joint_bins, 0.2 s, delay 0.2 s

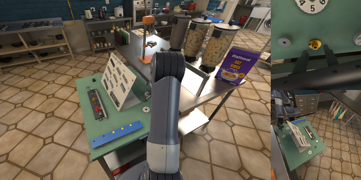R joints 27 43 92 -32 32 71, 479 -288 38, 11 -38 -92, 96 29 0, 40. Torso joints 521. Base. Camera 17 117 693, 67 -31 -67, -42 -91 0

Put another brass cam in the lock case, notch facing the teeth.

128 129 127 128 128 128 93 128 128 128 128
